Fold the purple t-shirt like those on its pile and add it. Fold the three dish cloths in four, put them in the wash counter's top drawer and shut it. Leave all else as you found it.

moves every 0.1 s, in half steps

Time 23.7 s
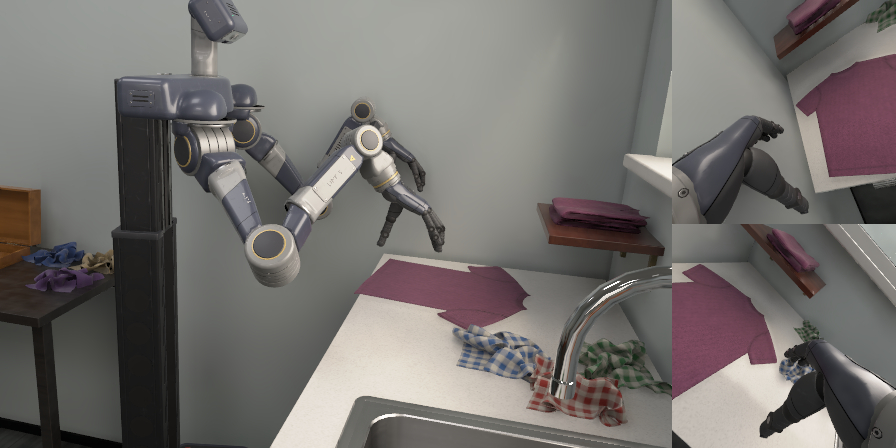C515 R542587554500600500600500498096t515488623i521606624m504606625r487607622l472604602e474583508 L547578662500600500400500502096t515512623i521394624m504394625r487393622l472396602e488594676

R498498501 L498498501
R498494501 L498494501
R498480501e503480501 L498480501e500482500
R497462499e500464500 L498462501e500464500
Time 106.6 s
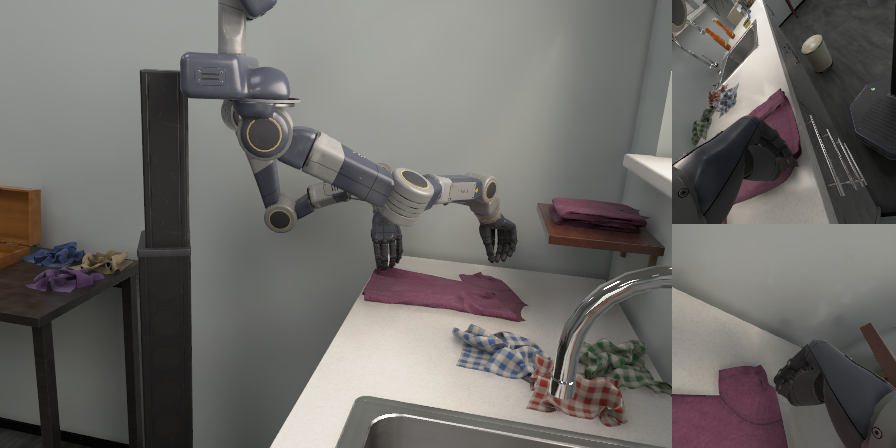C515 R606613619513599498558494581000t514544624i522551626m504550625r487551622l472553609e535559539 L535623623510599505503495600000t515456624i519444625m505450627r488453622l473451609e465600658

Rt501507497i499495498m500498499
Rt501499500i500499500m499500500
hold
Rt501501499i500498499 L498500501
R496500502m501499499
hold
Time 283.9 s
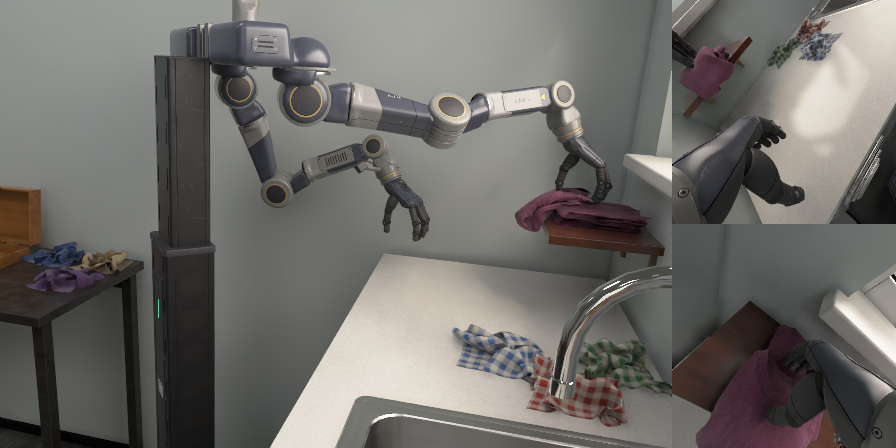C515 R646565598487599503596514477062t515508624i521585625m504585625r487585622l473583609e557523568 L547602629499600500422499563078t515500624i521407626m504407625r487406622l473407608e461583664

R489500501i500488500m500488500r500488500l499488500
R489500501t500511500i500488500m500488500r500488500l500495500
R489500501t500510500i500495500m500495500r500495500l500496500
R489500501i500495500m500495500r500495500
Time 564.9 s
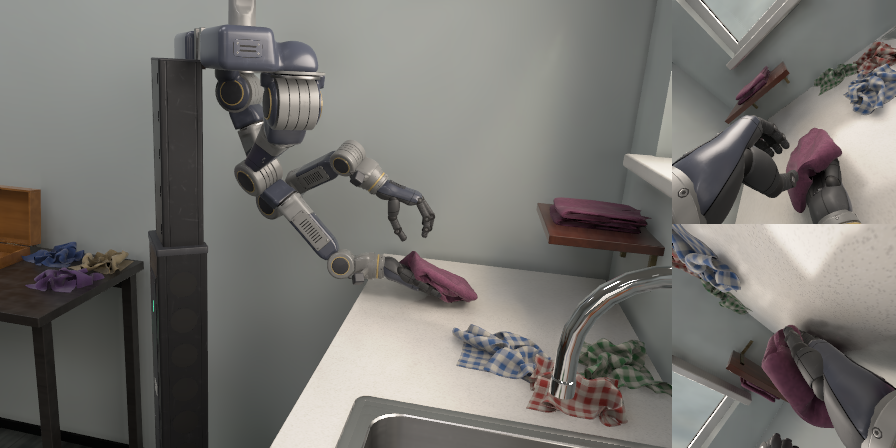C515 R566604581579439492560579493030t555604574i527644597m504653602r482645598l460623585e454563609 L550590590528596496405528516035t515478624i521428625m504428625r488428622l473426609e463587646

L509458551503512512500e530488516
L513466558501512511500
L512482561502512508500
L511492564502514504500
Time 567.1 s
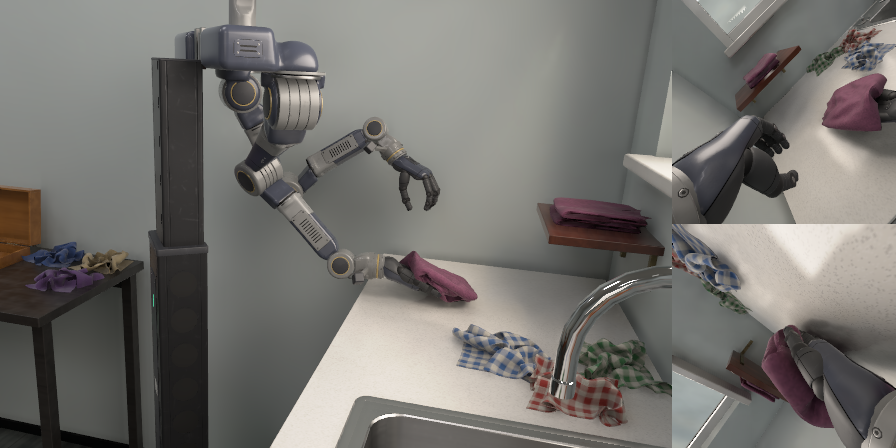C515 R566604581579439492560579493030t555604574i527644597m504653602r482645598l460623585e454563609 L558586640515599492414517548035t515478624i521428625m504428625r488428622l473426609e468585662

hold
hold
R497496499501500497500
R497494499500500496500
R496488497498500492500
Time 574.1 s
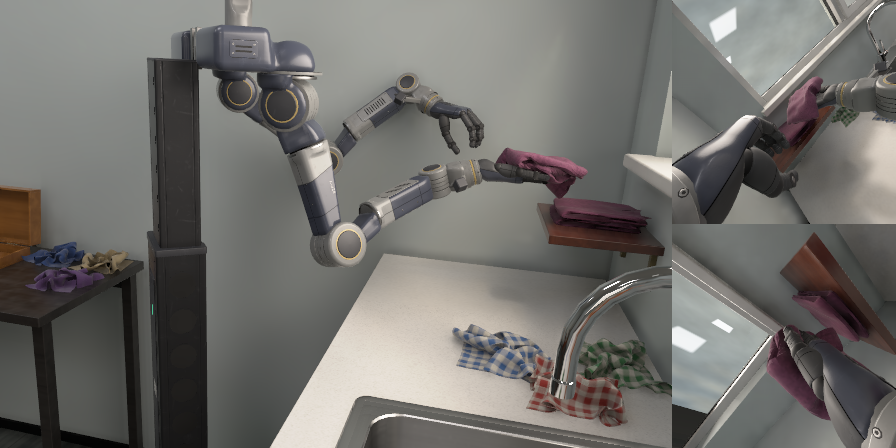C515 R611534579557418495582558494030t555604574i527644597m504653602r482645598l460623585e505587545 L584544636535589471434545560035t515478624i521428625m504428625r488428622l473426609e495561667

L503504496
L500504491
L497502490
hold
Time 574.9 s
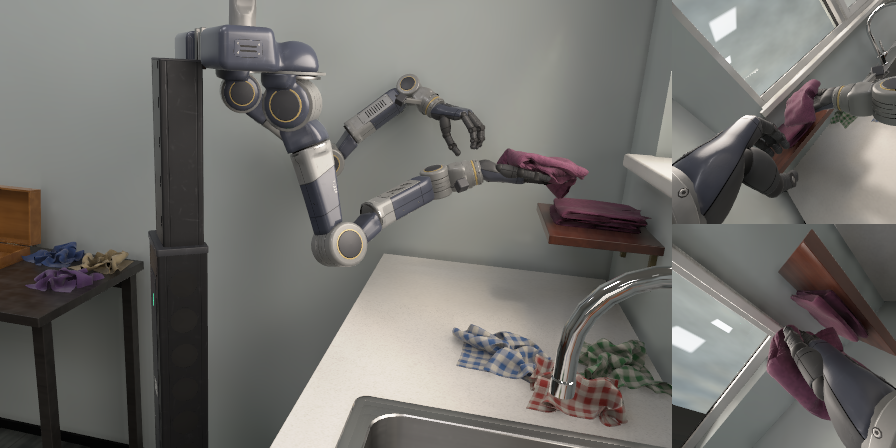C515 R612534580558418495581558494030t555604574i527644597m504653602r482645598l460623585e504587544 L584545634534589471434545560035t515478624i521428625m504428625r488428622l473426609e494562665

hold
hold
hold
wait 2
R499498503 L497498499
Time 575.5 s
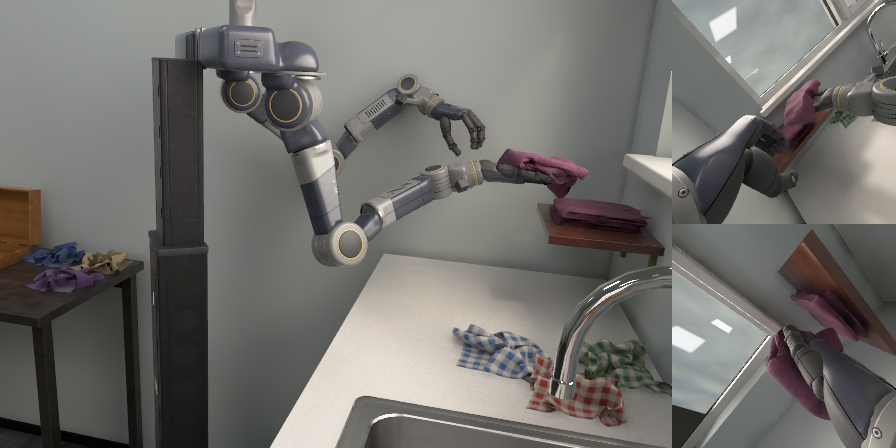C515 R612534581558418495581558494030t555604574i527644597m504653602r482645598l460623585e504587544 L585545634534589471434545560035t515478624i521428625m504428625r488428622l473426609e494562665

R504498505500502500500 L499498498500498500500
R513500509 L500496496500496500500
R521500512499504498500 L500494491499494498500
R529500515499506498500 L499494489497492499500
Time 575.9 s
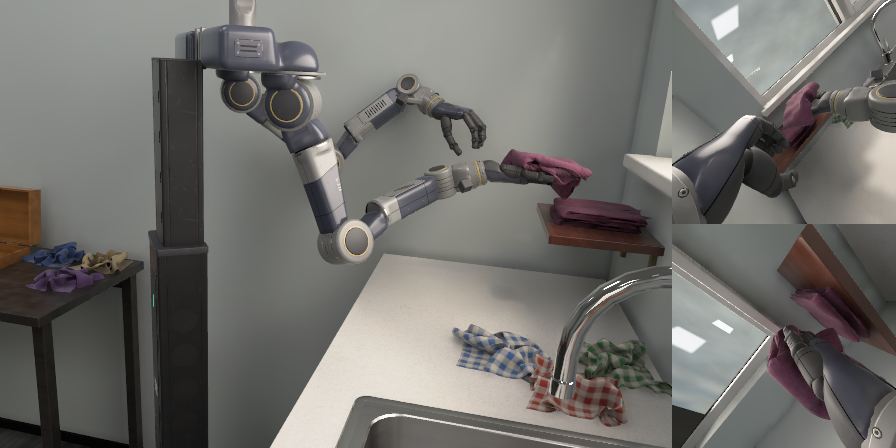C515 R616535582557418494581557492030t555604574i527644597m504653602r482645598l460623585e509586545 L585544633535589472432545558035t515478624i521428625m504428625r488428622l473426609e494562665

R533502517500506500500 L501494488497492499500
R534502515500506500500 L502494490499492498500
R535502512500506500500 L503494492500492500500
R534502510500506500500 L503494492500490500500
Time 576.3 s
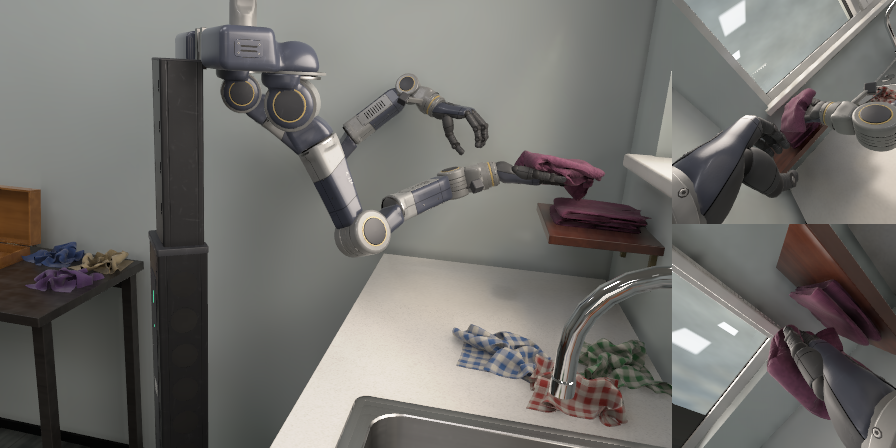C515 R624536585557418492581557488030t555604574i527644597m504653602r482645598l460623585e517581548 L586543631537589473429546553035t515478624i521428625m504428625r488428622l473426609e494563663

R534500510500506500500 L505492491499490498500
R535500507500506500500e539472512 L505494493499492498500
R535500503500506500500e539472512 L505496496499492498500
R534502501501504502500e533474513 L505496497499492498500
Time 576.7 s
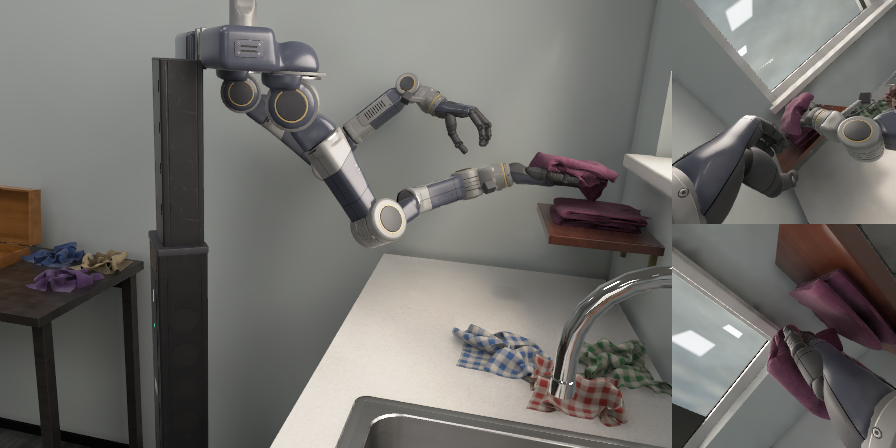C515 R632536587556418489581557484030t555604574i527644597m504653602r482645598l460623585e525576551 L588542629540588475426547548035t515478624i521428625m504428625r488428622l473426609e495563662

R535502498500504504500 L505494497
R535500498500504504500 L508494498500496500500
R535498498502502504500 L508496498
R535498498502502504500 L507496496500498500500
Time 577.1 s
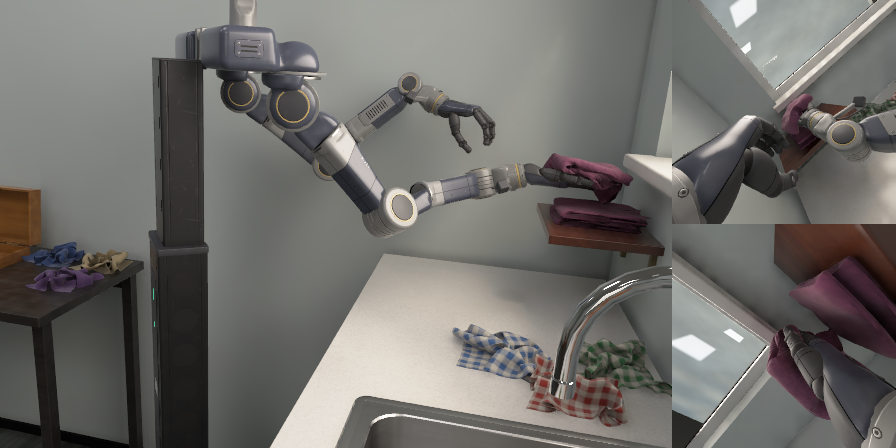C515 R641537586557419487579559483030t555604574i527644597m504653602r482645598l460623585e531571554 L591542629541588476424547545035t515478624i521428625m504428625r488428622l473426609e496562661

R534500497500504504500 L507496496500496500500
R530500494 L505496497
R524498495502502504500 L504496498500498500500
R515498495 L502496499
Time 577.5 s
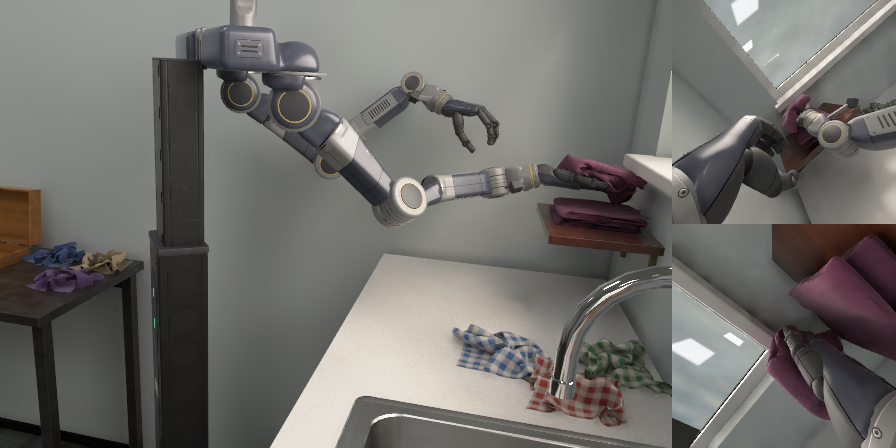C515 R649537585559421485577561481030t555604574i527644597m504653602r482645598l460623585e535566557 L593541628541588477423547543035t515478624i521428625m504428625r488428622l473426609e497561660

R506498499
R500498500 L498498501
hold
hold
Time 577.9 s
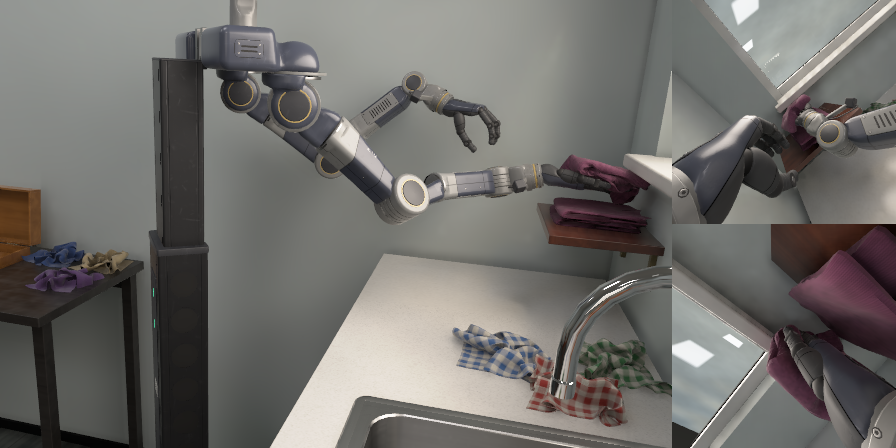C515 R650538585560421485577562481030t555604574i527644597m504653602r482645598l460623585e536565558 L594541628541588477423547543035t515478624i521428625m504428625r488428622l473426609e497560660

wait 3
R495494503 L494500505
hold
hold
R496498502
hold
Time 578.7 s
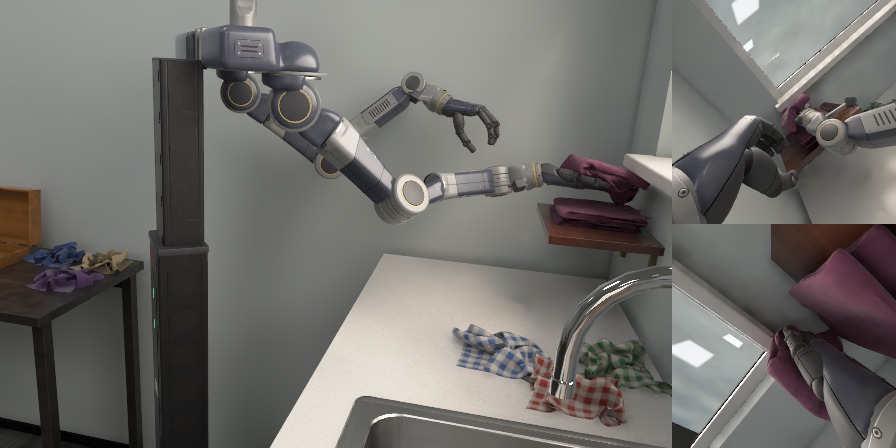C515 R650537585560421485577562481030t555604574i527644597m504653602r482645598l460623585e536565558 L593541628541588477423547543035t515478624i521428625m504428625r488428622l473426609e497560660

hold
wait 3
R499496498499500503500
R501498497500500504500
R503498496503500505500
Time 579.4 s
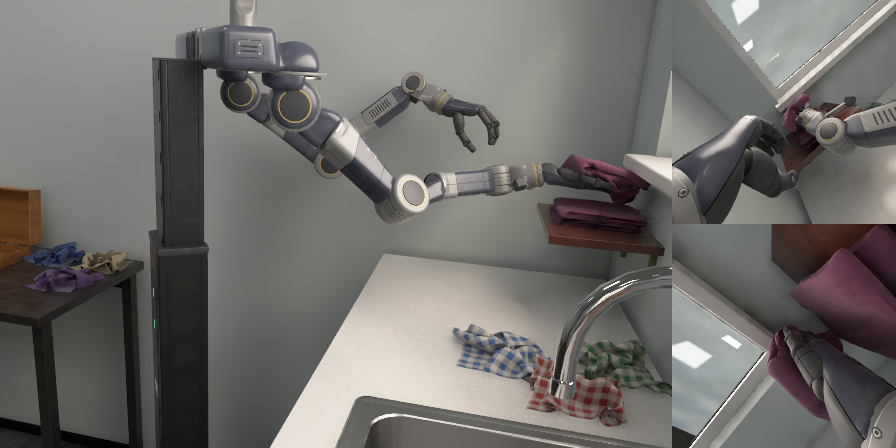C515 R651537585561422485575563481030t555604574i527644597m504653602r482645598l460623585e536565558 L593541628541588477423547543035t515478624i521428625m504428625r488428622l473426609e497560660

R505498496503500505500
R505498496501500506500
R504500494501500506500
R504498494502500508500
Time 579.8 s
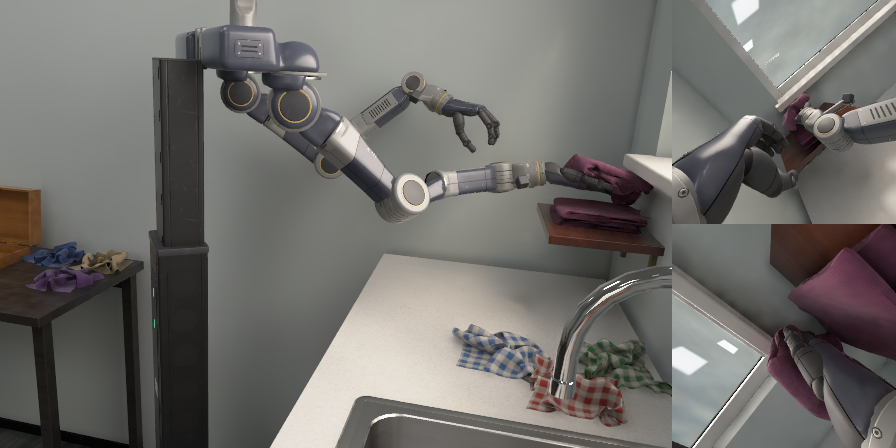C515 R653538583565425484572567482030t555604574i527644597m504653602r482645598l460623585e536564558 L593541628541588477423547543035t515478624i521428625m504428625r488428622l473426609e497560660

R504498494502502508500
R505498496501500506500
R505500496501500506500
R504500494501500506500
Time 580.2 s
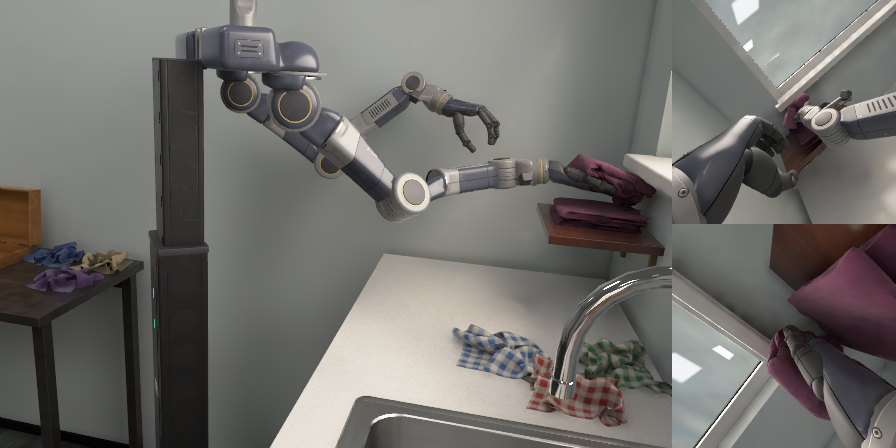C515 R655538582569429483568571482030t555604574i527644597m504653602r482645598l460623585e537564559 L593541628541588477423547543035t515478624i521428625m504428625r488428622l473426609e497560660

R505500496504500507500
R505498493504500507500
R505498496501500506500
R504500494501500506500e509488500
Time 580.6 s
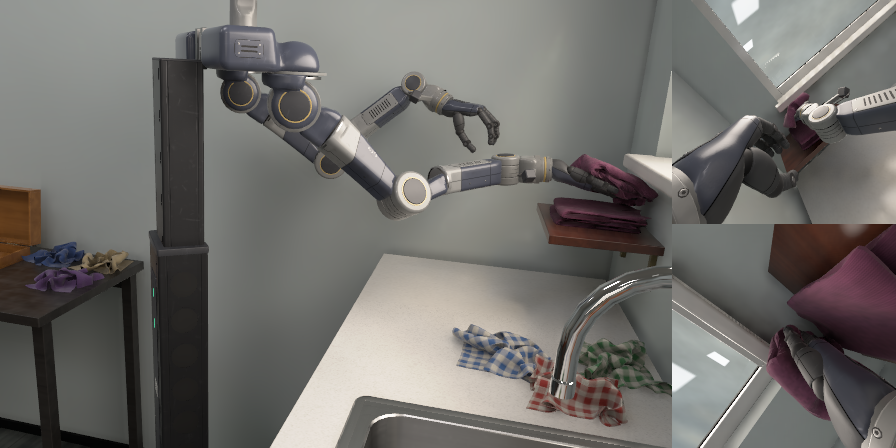C515 R657539581572433482565575483030t555604574i527644597m504653602r482645598l460623585e537563559 L593541628541588477423547543035t515478624i521428625m504428625r488428622l473426609e497560660

R504500494502500508500e509488500
R505498493502500508500
R505498496503500505500
R505498496503500505500
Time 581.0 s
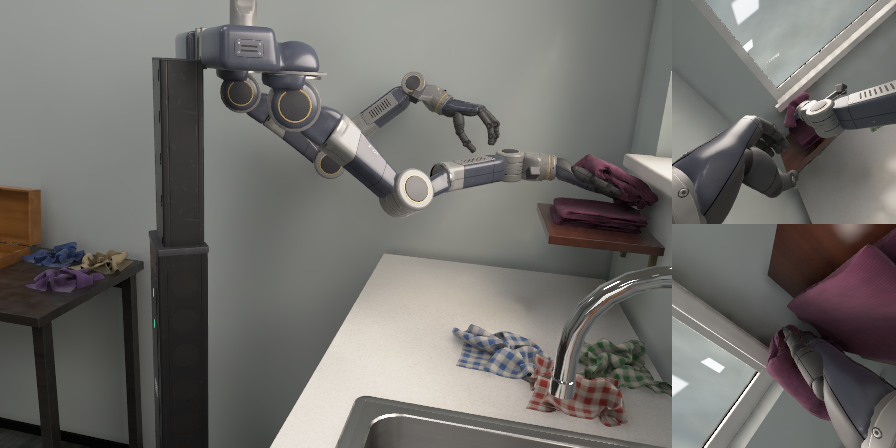C515 R659540579576438481560578485030t555604574i527644597m504653602r482645598l460623585e538561559 L593541628541588477423547543035t515478624i521428625m504428625r488428622l473426609e497560660

R505498496501500506500
R505498496501500506500
R503500496501500506500
R501498497501500506500
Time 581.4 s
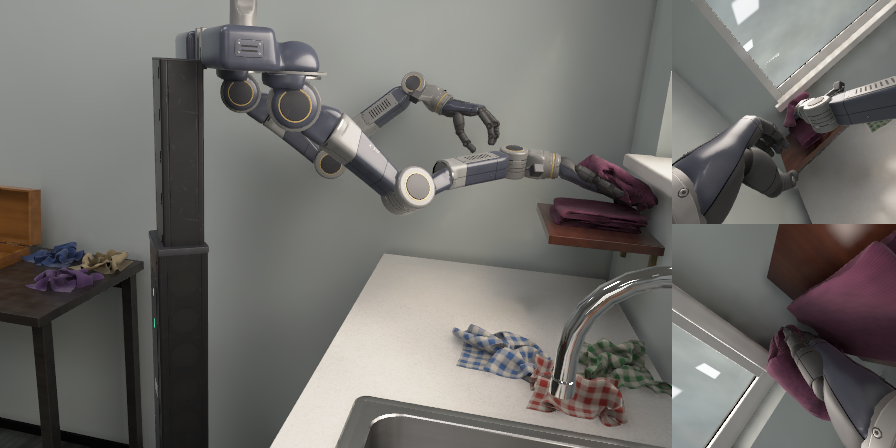C515 R661540578579442481557581485030t555604574i527644597m504653602r482645598l460623585e539560560 L593541628541588477423547543035t515478624i521428625m504428625r488428622l473426609e497560660

hold
hold
R496498500
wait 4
R498498501
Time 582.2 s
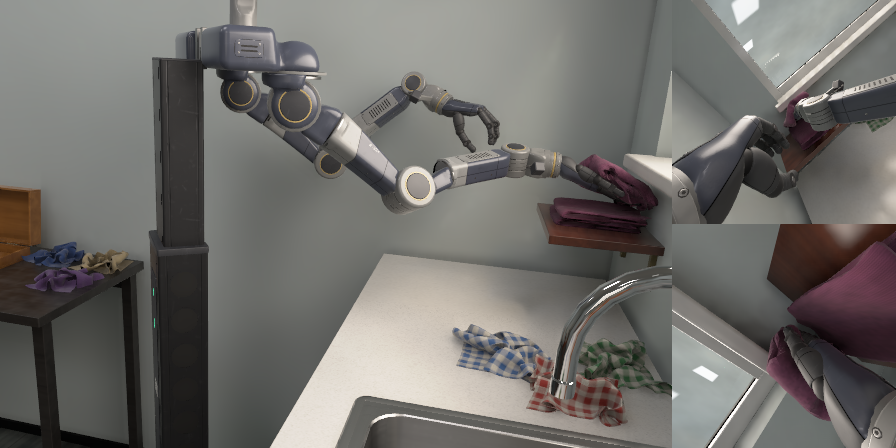C515 R661540578580443480555582486030t555604574i527644597m504653602r482645598l460623585e539560560 L593541628541588477423547543035t515478624i521428625m504428625r488428622l473426609e497560660

R500498500501500502500
R502498499503500505500
R504498498503500510500
R505498497503500512500
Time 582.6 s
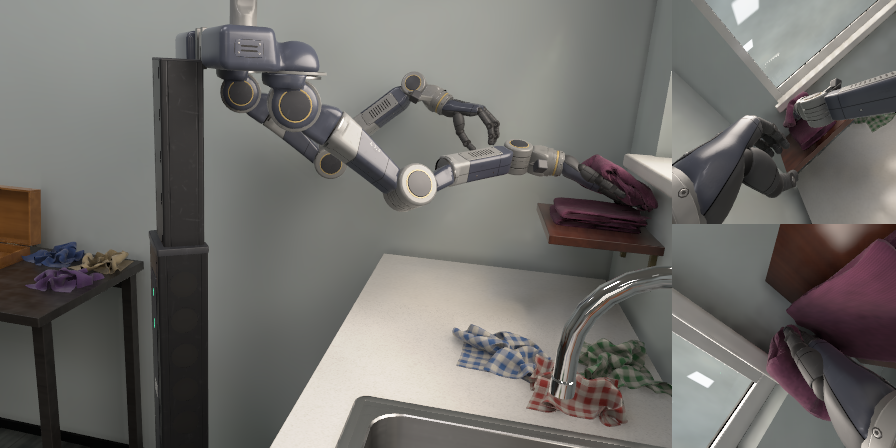C515 R663541577583448479551585487030t555604574i527644597m504653602r482645598l460623585e540559561 L593541628541588477423547543035t515478624i521428625m504428625r488428622l473426609e497560660

R504496498503500512500
R502496499504500513500
R500498500504500513500
R498496501503500512500
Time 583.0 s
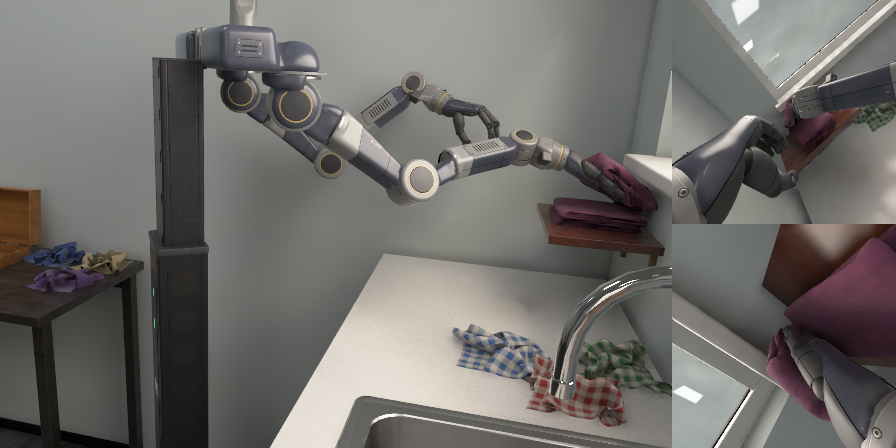C515 R664541577587457478542590490030t555604574i527644597m504653602r482645598l460623585e541556562 L593541628541588477423547543035t515478624i521428625m504428625r488428622l473426609e497560660

R496494500503500512500
R494494501504500513500
R494494501504500513500
R492492502503500512500
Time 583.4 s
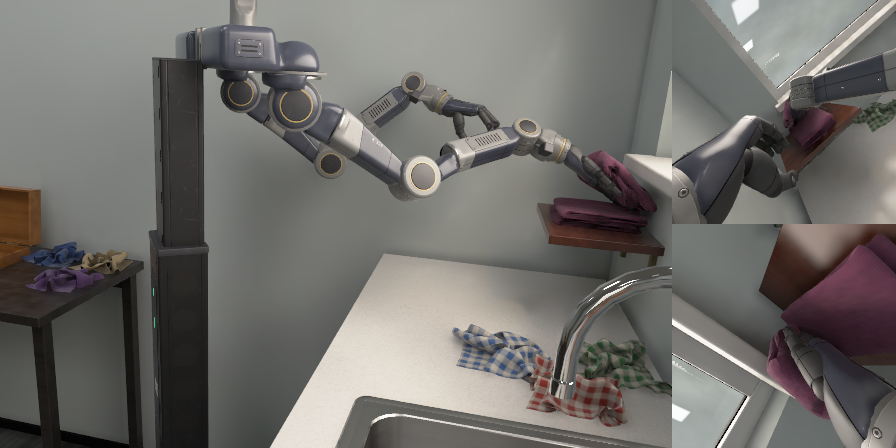C515 R664541577591466477533594492030t555604574i527644597m504653602r482645598l460623585e542554564 L593541628541588477423547543035t515478624i521428625m504428625r488428622l473426609e497560660

R492492502502500513500e504488518
R492492502502500513500e502488523
R490492503503500510500e503488521
R492492502503500505500e503490516
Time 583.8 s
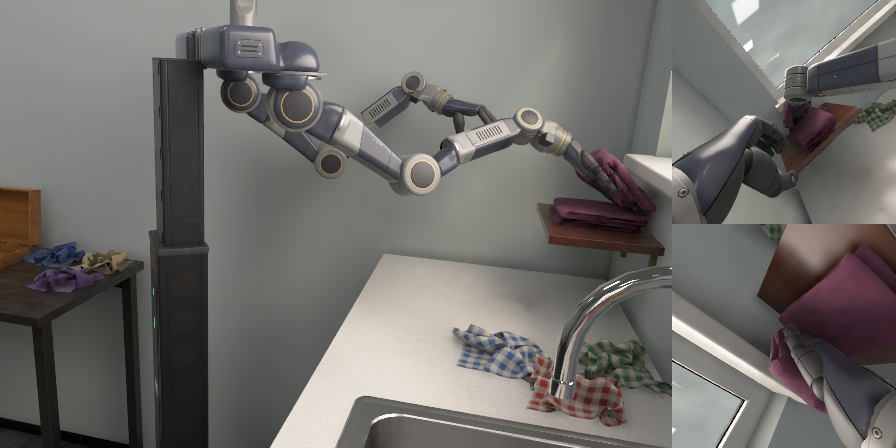C515 R663540577594474476525597494030t555604574i527644597m504653602r482645598l460623585e543553567 L593541628541588477423547543035t515478624i521428625m504428625r488428622l473426609e497560660

R492496502502500504500e502494513
hold
hold
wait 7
R498496501501500502500
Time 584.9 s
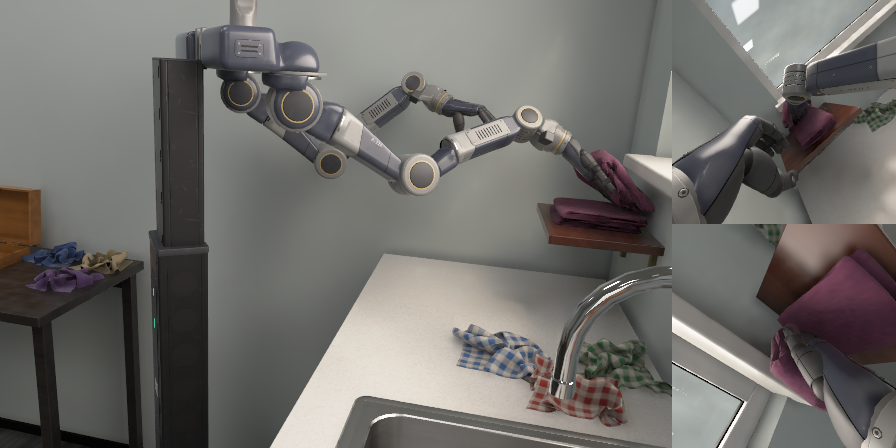C515 R663540577594475476524597494030t555604574i527644597m504653602r482645598l460623585e542553568 L593541628541588477423547543035t515478624i521428625m504428625r488428622l473426609e497560660

R500496500501500506500e504484513
R501494497502500508500e507478519
R502496499503500510500e508474516
R504494498503500510500
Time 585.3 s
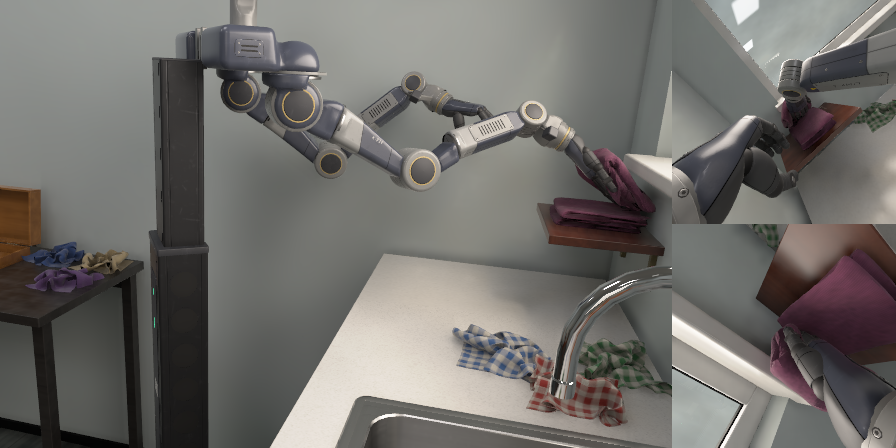C515 R664540577595481476519598496030t555604574i527644597m504653602r482645598l460623585e543549571 L593541628541588477423547543035t515478624i521428625m504428625r488428622l473426609e497560660

R504494498503500512500e512466514
R505494496503500512500
R504494498502500513500
R503494496502500513500e511460513
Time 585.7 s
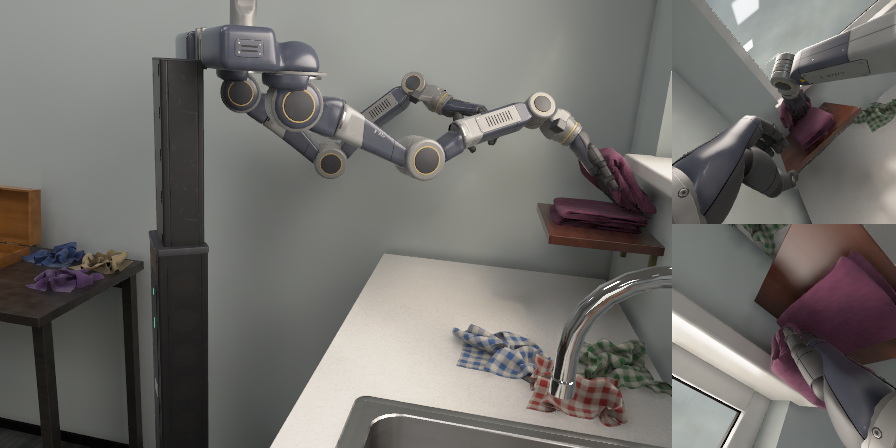C515 R666540576596490476510600497030t555604574i527644597m504653602r482645598l460623585e546543573 L593541628541588477423547543035t515478624i521428625m504428625r488428622l473426609e497560660

R502494499503500510500
R500496500502500508500
R499496498503500505500
Re502484508
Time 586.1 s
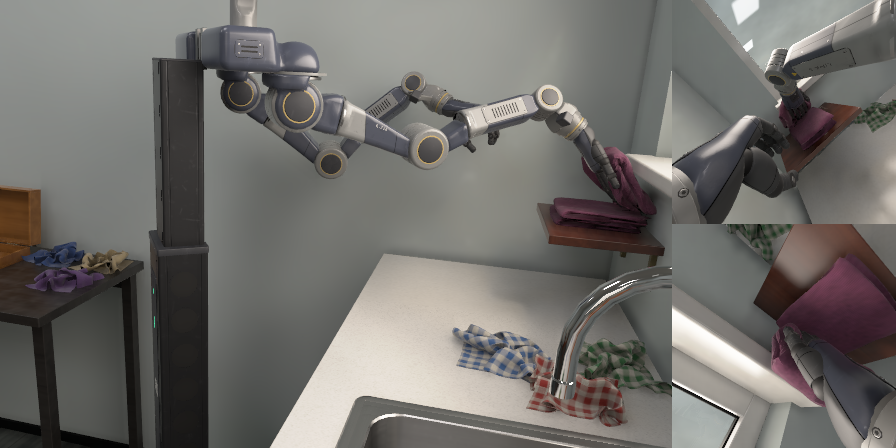C515 R667539576597497476503600499030t555604574i527644597m504653602r482645598l460623585e547537574 L593541628541588477423547543035t515478624i521428625m504428625r488428622l473426609e497561660

R496496500
hold
hold
hold
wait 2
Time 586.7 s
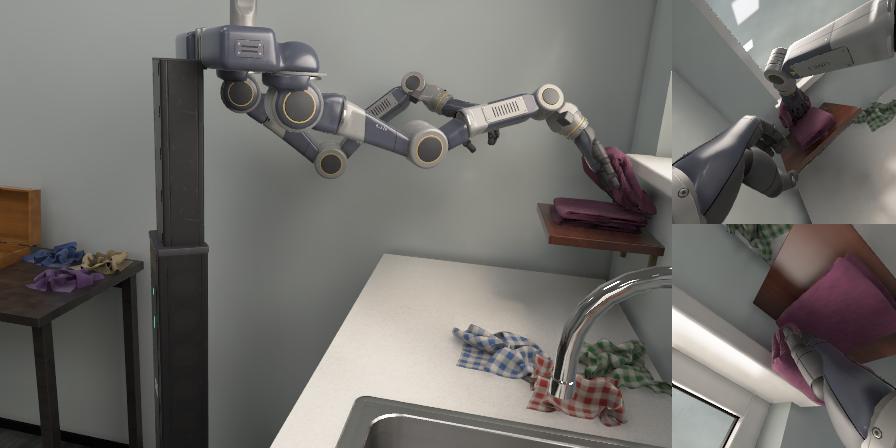C515 R667539576597497476503600499030t555604574i527644597m504653602r482645598l460623585e547537576 L593541628541588477423547543035t515478624i521428625m504428625r488428622l473426609e497561660

R487498502501500506500
R479498503502500513500
R478498504503500516500
R478498506504500513500e502478513
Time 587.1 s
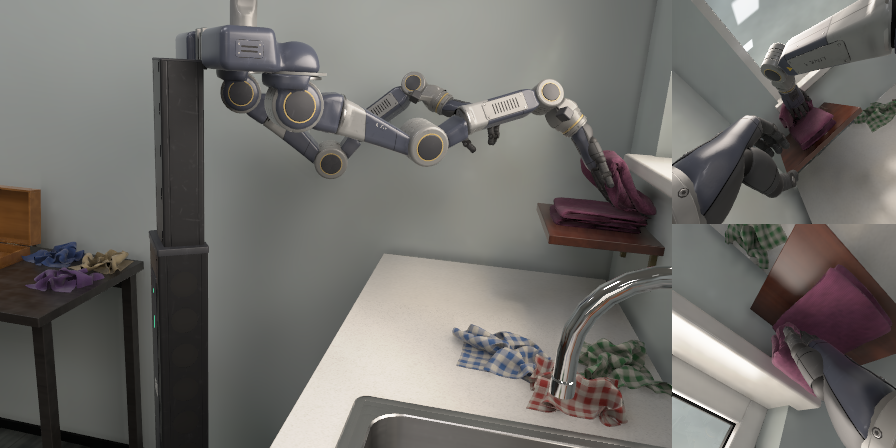C515 R665540576597505476495600501030t555604574i527644597m504653602r482645598l460623585e547535576 L593541628541588477423547543035t515478624i521428625m504428625r488428622l473426609e497561660

R485498505504500507500e500484513
L496498502
R495498498
hold
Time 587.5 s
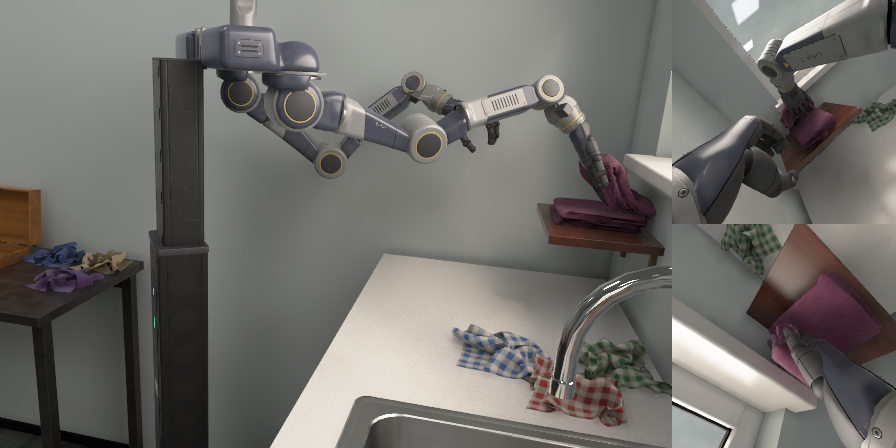C515 R663540577597509476492600502030t555604574i527644597m504653602r482645598l460623585e547534578 L593541629541588477423547543035t515478624i521428625m504428625r488428622l473426609e497560660

hold
L496498500
hold
R494498501
R490498503499500498500
R485498505498500496500
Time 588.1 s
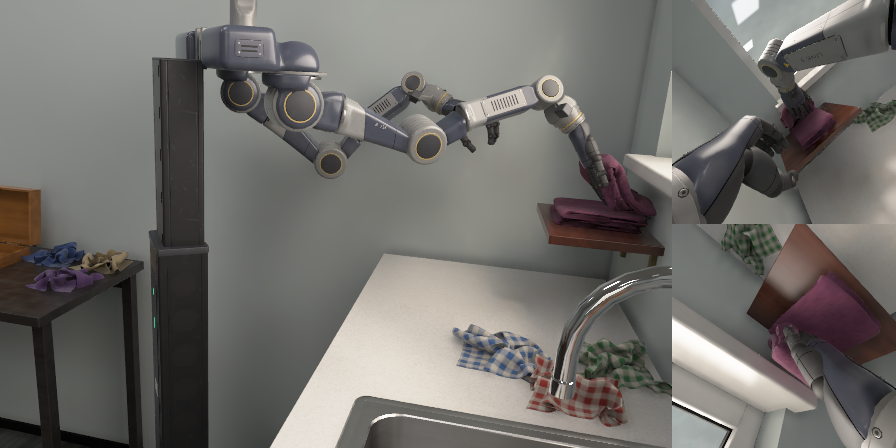C515 R663540577597508476492600502030t555604574i527644597m504653602r482645598l460623585e546535578 L593541628541588477423547543035t515478624i521428625m504428625r488428622l473426609e497560660

R478498506496500493500e484530517
R472498507497500488500e477542525
R470498506497500488500e476544519
R468498507497500488500e478544509
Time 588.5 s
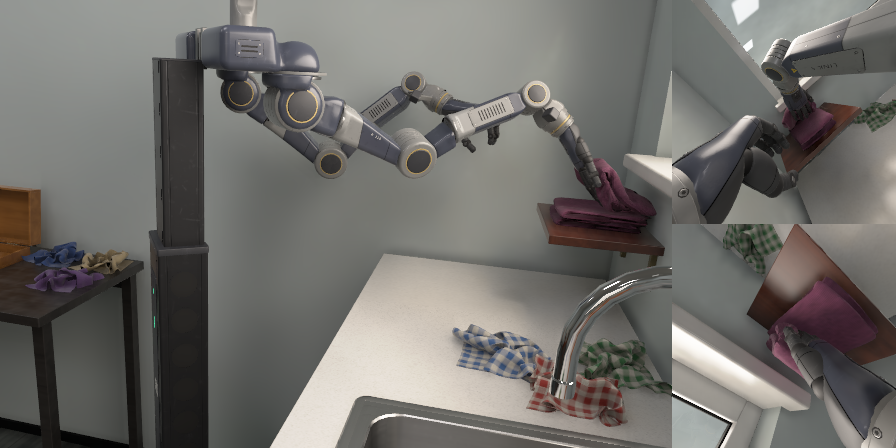C515 R658540578597501476499600500030t555604574i527644597m504653602r482645598l460623585e542544583 L593541629541588477423547543035t515478624i521428625m504428625r488428622l473426609e497560660

R468498507497500488500
R470500506498500487500
R471498505498502487500
R470498508497502488500
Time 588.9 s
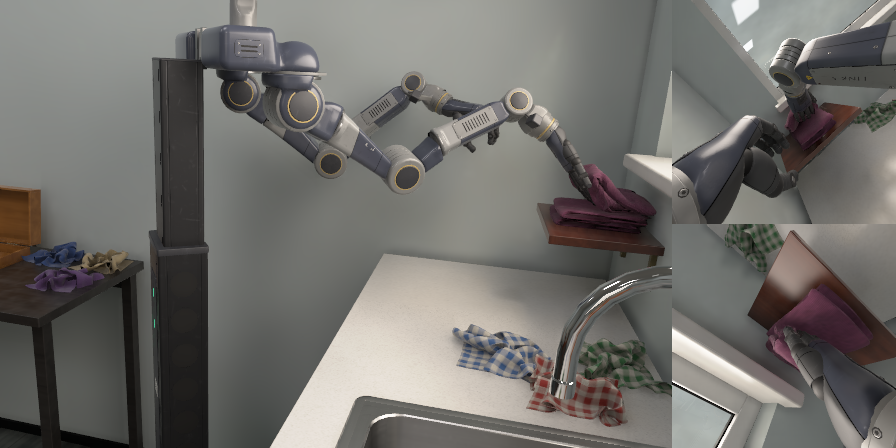C515 R652540579597492476508600498030t555604574i527644597m504653602r482645598l460623585e536554584 L593541628541588477423547543035t515478624i521428625m504428625r488428622l473426609e497560660

R470498508497500488500
R470500508497500488500
R472498507497500488500
R476498505497500490500
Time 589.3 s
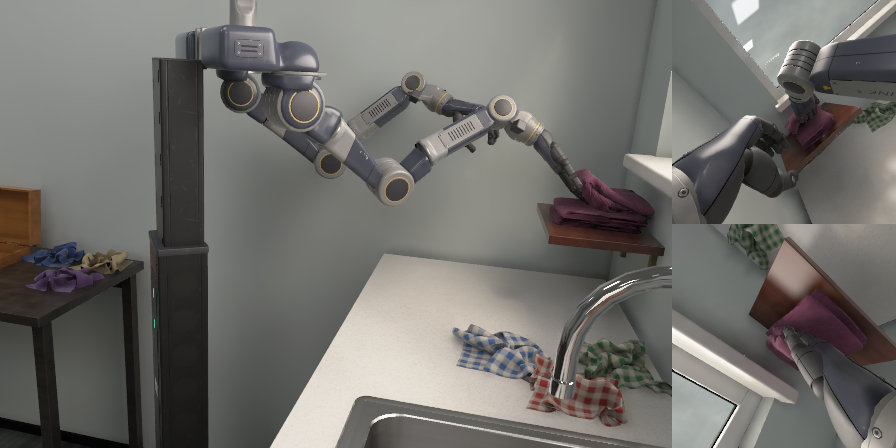C515 R646539581596483476516599495030t555604574i527644597m504653602r482645598l460623585e531561584 L593541629541588477423547543035t515478624i521428625m504428625r488428622l473426609e497560660

R481498503498500492500
R487498502
hold
hold
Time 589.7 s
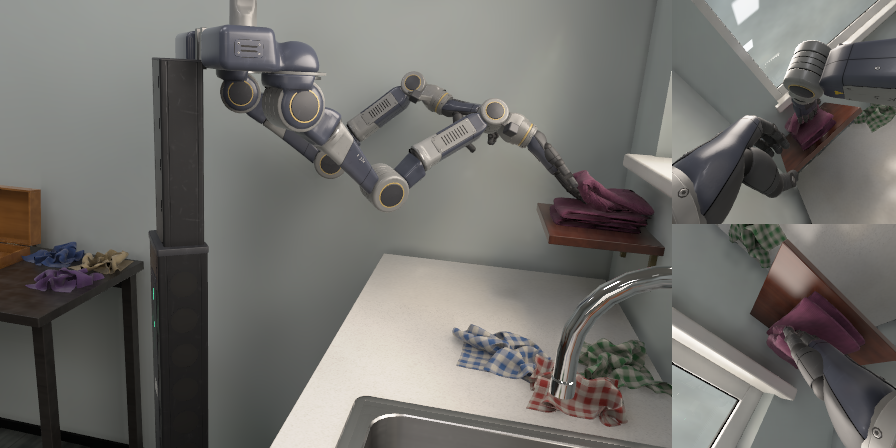C515 R644539581595480476520598495030t555604574i527644597m504653602r482645598l460623585e529564584 L593541629541588477423547543035t515478624i521428625m504428625r488428622l473426609e497560660

hold
hold
hold
R497498499
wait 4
R494500501499500498500
R492500502498500496500
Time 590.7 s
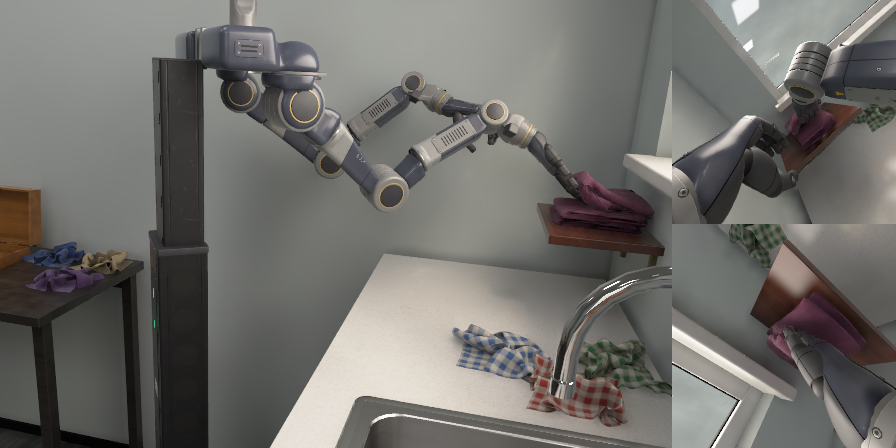C515 R644540581595479476520598494030t555604574i527644597m504653602r482645598l460623585e528564584 L593541629541588477423547543035t515478624i521428625m504428625r488428622l473426609e497560660

R487502504499500494500
R480502505499500489500
R476502505496500487500
R472504507495500485500
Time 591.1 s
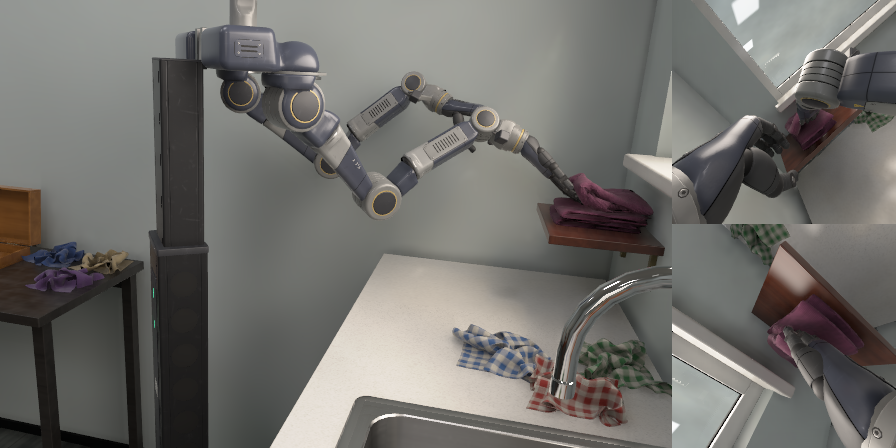C515 R640540582593471477528596492030t555604574i527644597m504653602r482645598l460623585e525569583 L593541629541588477423547543035t515478624i521428625m504428625r488428622l473426609e497560660

R469506509496500482500
R469506509497500481500
R468504507496500482500
R468504507496500482500
